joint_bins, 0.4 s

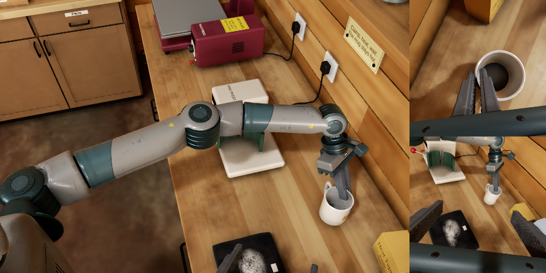R joints 77 33 -35 132 -104 90 28, 542 -48 1233, 52 65 -56, 82 -55 12, 128. L joints 92 19 -97 35 -66 70 -46, 880 188 962, 22 -37 -90, -86 -51 0, 9. Torso joints 685. Camera 383 -273 1889, 12 64 -76, 97 -23 -4

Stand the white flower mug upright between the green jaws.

128 128 128 128 128 128 128 255 135 133 125 140 125 127 145 0 128
